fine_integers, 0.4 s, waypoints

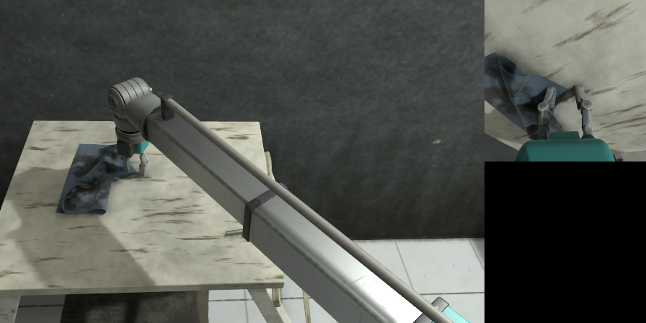R 848 618 732, 1 3 -100, -39 -92 -4, 28. Camera 5 486 1524, 73 -10 -67, -7 -100 6
84784,61838,73192,-30435,6124,-107,2825

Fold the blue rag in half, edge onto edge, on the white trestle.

84786,61850,73139,-30431,6125,-83,36
